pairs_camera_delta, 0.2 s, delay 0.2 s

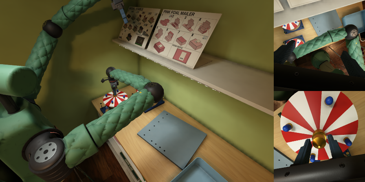R -202 14 1265, 4 82 58, -31 -54 78, 39. L -65 -419 834, 37 82 43, 5 44 -89, 110. Base. Camera 968, -4 -82 -58

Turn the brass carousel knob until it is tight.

R: position x=+0 y=+1 z=+0 rotation rx=-1.8 ry=-41.4 rz=-29.4 | L: position x=+0 y=+0 z=+0 | base forward=+0 left=+0 turn_left=+0.0
